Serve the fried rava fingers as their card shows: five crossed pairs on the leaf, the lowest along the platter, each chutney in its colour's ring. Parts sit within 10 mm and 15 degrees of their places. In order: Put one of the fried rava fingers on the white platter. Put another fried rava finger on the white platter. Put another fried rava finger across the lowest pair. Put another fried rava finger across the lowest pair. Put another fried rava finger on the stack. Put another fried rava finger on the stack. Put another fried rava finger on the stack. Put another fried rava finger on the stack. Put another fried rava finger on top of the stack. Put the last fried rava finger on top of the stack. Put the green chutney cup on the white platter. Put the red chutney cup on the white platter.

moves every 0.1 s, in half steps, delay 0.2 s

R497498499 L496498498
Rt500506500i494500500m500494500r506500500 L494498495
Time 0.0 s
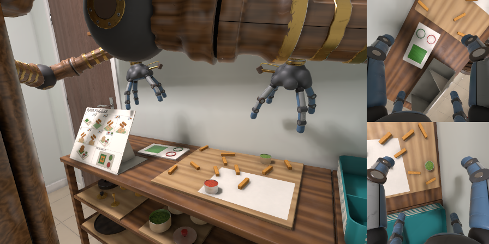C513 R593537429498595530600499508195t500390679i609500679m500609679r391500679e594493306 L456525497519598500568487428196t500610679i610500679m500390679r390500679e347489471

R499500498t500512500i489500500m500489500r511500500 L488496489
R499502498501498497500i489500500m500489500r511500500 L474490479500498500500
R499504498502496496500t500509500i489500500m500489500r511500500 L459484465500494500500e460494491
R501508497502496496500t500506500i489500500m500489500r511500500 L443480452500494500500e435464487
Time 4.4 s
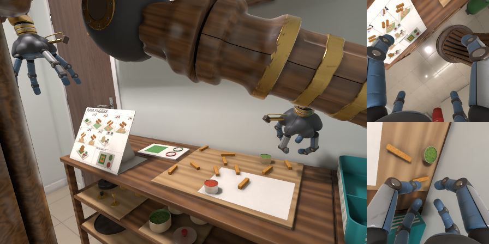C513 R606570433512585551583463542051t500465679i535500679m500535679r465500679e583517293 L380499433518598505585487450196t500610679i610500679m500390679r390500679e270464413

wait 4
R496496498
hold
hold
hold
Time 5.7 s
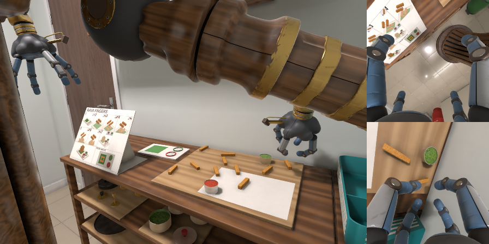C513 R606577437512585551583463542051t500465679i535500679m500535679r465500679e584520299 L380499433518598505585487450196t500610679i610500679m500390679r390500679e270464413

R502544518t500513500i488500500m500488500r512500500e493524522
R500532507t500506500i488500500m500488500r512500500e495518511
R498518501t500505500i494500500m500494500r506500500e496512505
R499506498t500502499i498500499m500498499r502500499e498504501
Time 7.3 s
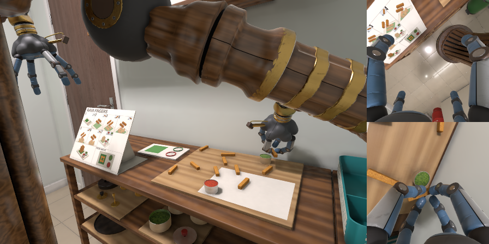C513 R589577452505585553575462554018t500480678i518500676m500518676r479502678e587519312 L380499433518598505585487450196t500610679i610500679m500390679r390500679e270464413

R410470538501478502500e510488554
R410474538501478502500e509488555
R411478537500478500500e508488560
R410480538500478500500e504492565
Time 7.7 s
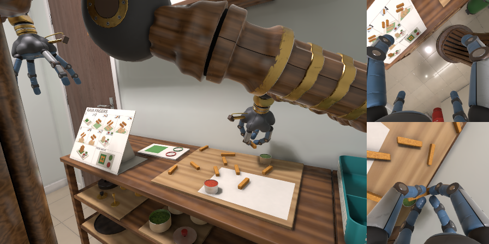C513 R569570461496585553565462566018t500480678i518500676m500518676r479502678e589516322 L380499433518598505585487450196t500610679i610500679m500390679r390500679e270464413

R411482540501478502500r505496498e500494568
R412486538501478502500t500503498i499500499m500499499e497496570
R411488537500480500500t500504498i498500499m500498499r506496497e496496571
R410492538500480500500e492496573
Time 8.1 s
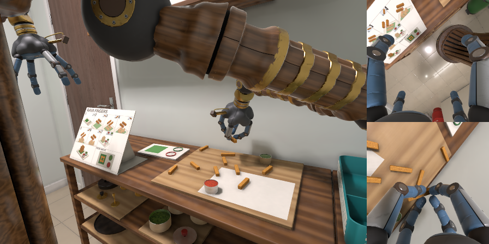C513 R549566470487585552553462576018t500480678i518500676m500518676r479502678e590515336 L380499433518598505585487450196t500610679i610500679m500390679r390500679e270464413

R410494538501478502500t500505498i497500499m500497499r508496496e489496573
R411498537501478502500
R411500537500478500500
R411502537500478500500i501500500m500501500r506496497e478500578
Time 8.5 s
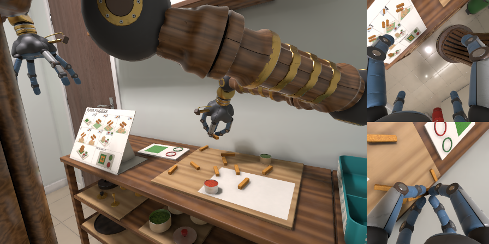C513 R529565479479585549541462583015t500481678i515500675m500515675r479502678e588514352 L380499433518598505585487450196t500610679i610500679m500390679r390500679e270464413

R411504537501478502500t500503498i502500501m500502501r504496498e476498575
R411506537501478502500t500503499i503500502m500503502r503496499e470500576
R412510538503480501500t500502499i503500502m500503502e466504574
R413514536502480499500i502500501m500502501e462506575
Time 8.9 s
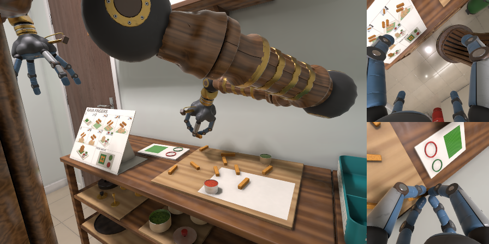C513 R509566487471585544526463589015t500481678i515500675m500515675r479502678e582513369 L380499433518598505585487450196t500610679i610500679m500390679r390500679e270464413

R413516536500478500500i502500501m500502501r503496499e457506576
R412518538501478502500t500501499i503500501m500503501r502497499e453506573
R412520538501480502500t500501500i503500501m500503501r501498499e449506571
R413524536502480499500i503500501m500503501e446508569
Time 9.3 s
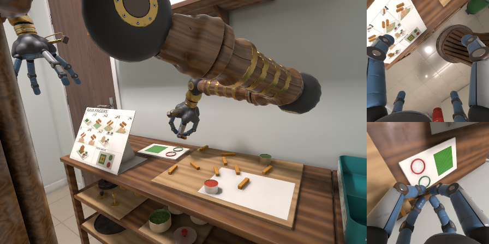C513 R489570496465585538511463592018t500480678i518500677m500518677r478501679e573514386 L380499433518598505585487450196t500610679i610500679m500390679r390500679e270464413

R413526536503478501500t500502499i500500499m500500499r504498498e442508567
R413528536501478502500i499500499m500499499r505498497
R417530535500480500500t500503499r505498498
R430530529502484499500t500504498i497500499m500497499r507498497
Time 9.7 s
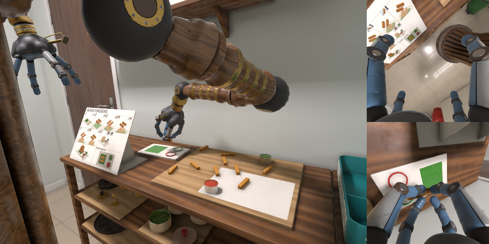C513 R469576505458585532496463593021t500480679i520500677m500520677r477501678e561515401 L379499433518598505585487450196t500610679i610500679m500390679r390500679e270464413

R445528523503488501500t500506497i493500497m500493497r510497495e451508538
R466522514503492501500i494500498m500494498r509497496
R481514508503494501500t499504498i497500499m500497499r507497497
R493508500i501500501m500501501r506496498
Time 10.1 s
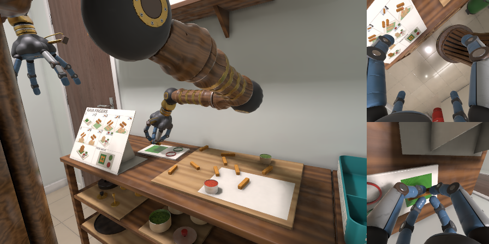C513 R454583511455585527484463592015t500481678i516500675m500516675r479502678e550517410 L379499433518598505585486450196t500610679i610500679m500390679r390500679e270464413

Rt500503499i503500501m500503501r504496498
Rt500502500i504500502m500504502r503496499
R502496499t500501500i505500502m500504502r502496499
Ri504500502m500504502r501497499
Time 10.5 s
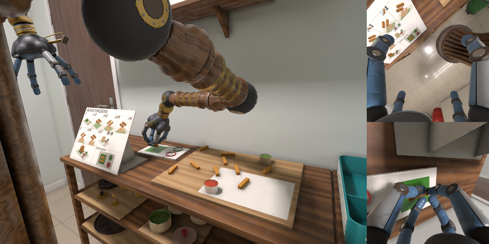C513 R452584511454585527483462591015t500481678i516500675m500516675r479502678e549518410 L380499433518598505585486450196t500610679i610500679m500390679r390500679e270464413

Rt500501499r501497499
R503498498i503500501m500503501r501498499
Rt500500499r501498500
Ri502500501m500502501r501499500
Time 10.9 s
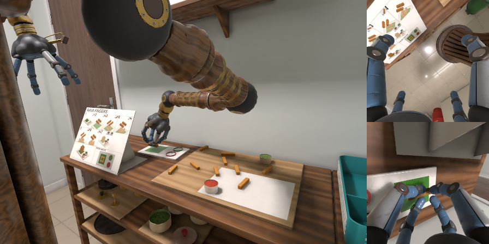C513 R452584512454585527483462591020t500480679i520500677m500520677r477501678e549518410 L379499433518598505585486450196t500610679i610500679m500390679r390500679e270464413

Rt500501500i499500500m500499500r504499499
Rt500504499i495500498m500495498r508499496
Rt500505498i493500497m500493497r510499495
R502506496t500504498i496500498m500497498r506498497
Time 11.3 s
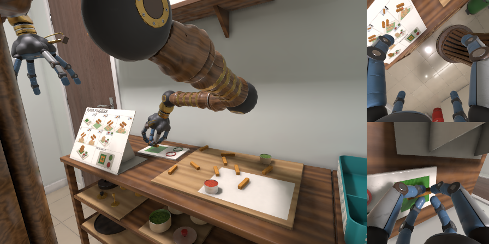C513 R453584512454585527483462591022t500480679i521500678m500521678r477501679e549518410 L379499433518598505585486450196t500610679i610500679m500390679r390500679e270464413

R503520493498500501500t500502499i501500500m500501500r503497498
R503526493i503500501m500503501r502497499
R502520496t500501500i503500502m500503502r502497500
R502512499t500501500i500500501m500501501r501499500
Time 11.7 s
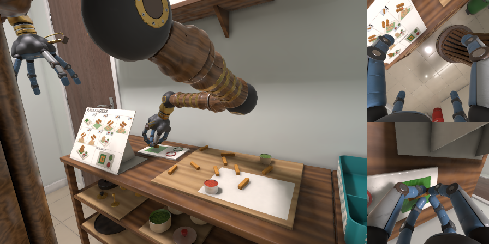C513 R453587511454585526483463591017t500481678i517500676m500517676r478502678e548520409 L379499433518598505585486450196t500610679i610500679m500390679r390500679e270464413

R501506497t500501500i498500499m500498499r501500500
R501504497t500500499i499500498m500499498r500501499
Rt500498499i500500499m500500499r499500499
Rt500497500i503500500m500502500r498500500
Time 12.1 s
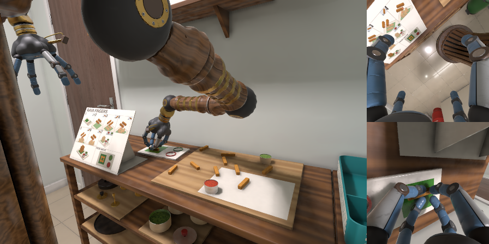C513 R453590511454585526483463591018t500481679i518500677m500518676r478503679e548521409 L379499433518598505585486450196t500610679i610500679m500390679r390500679e270464413

Rt500496500i503500500m500503500r497499500
R501488497t500493500i506500500m500506500r494499500
R501472497t500488500i513500502m500513502r489498500e505482507
R505460494t500484501i519500503m500519503r484498501
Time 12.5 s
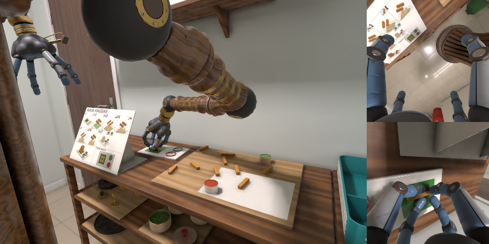C513 R453590511454585526483463591023t500477678i520500676m500519676r476502678e548521409 L379499433518598505585486450196t500610679i610500679m500390679r390500679e270464413

R510458490501502497500t500483501i522500503m500522503r481498501
R518458480500506493500t500482501i522500502m500522502r480499501
R531460471498510489500t500482500i521500501m500521501r481500500
R544466458498514487500t500482500i520500500m500520500r481500500
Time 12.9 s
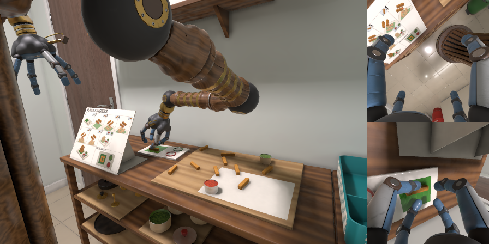C513 R454582510456586527484463591061t500459679i540500679m500539678r459500679e552516409 L379499433518598505585486450196t500610679i610500679m500390679r390500679e270464413

R557470446499518481500t500482500i520500500m500520500r481500500e542460480
R563474440497522478500t500483500i518500500m500519500r482500500e542454480
R565476439496522476500i512500500m500512500r488500500e536458482
R565482439496522476500r494500500e532466480
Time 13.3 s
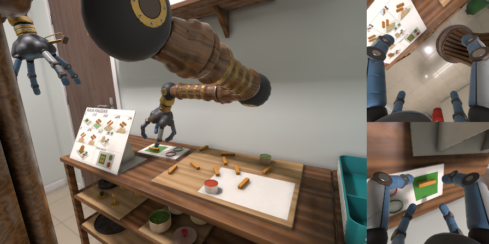C513 R465575500470590531491465593107t500436679i564500679m500563679r436500679e561508404 L380499433518598505585486450196t500610679i610500679m500390679r390500679e270464413

R566486437496522476500e529464482
R567490439496520476500e524464486
R566494440496520476500
R565498439496522476500
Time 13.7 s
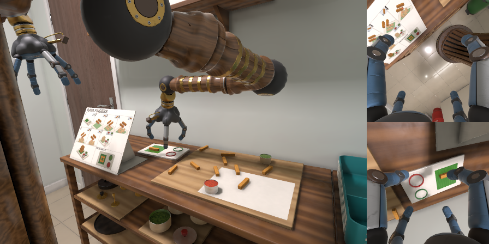C513 R478572489489594533500467594124t500428679i572500679m500572679r428500679e567502400 L379499433518598505585486450196t500610679i610500679m500390679r390500679e270464413

R565502439496522476500
R567504439497522475500e512476492
R567508439497522475500e510478493
R567510439496522476500e507486493
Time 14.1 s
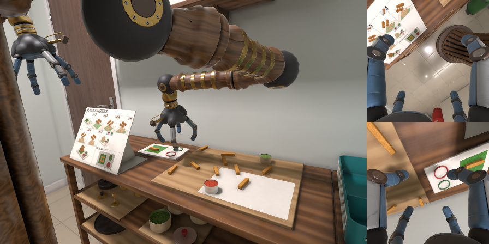C513 R495572474513594531511468594125t500428679i572500679m500572679r428500679e573496395 L379499433518598505585486450196t500610679i610500679m500390679r390500679e270464413

R565514439496524476500e505494494
R559516445497522478500e504498495
R549516454496516481500e500498500
R535514466495512486500
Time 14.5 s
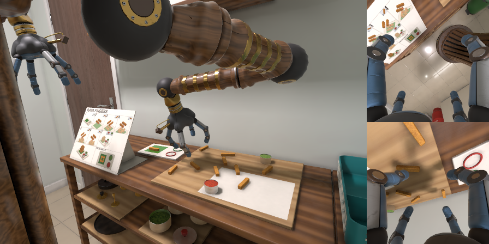C513 R510574461533591526521466592125t500428679i572500679m500572679r428500679e576494391 L379499433518598505585486450196t500610679i610500679m500390679r390500679e270464413

R524512479497508492500
R514508488498506494500
hold
R501500497
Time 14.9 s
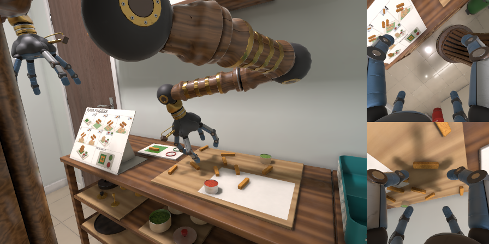C513 R517577455543588521525466591125t500428679i572500679m500572679r428500679e576495391 L379499433518598505585486450196t500610679i610500679m500390679r390500679e270464413

hold
hold
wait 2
R501500497
hold
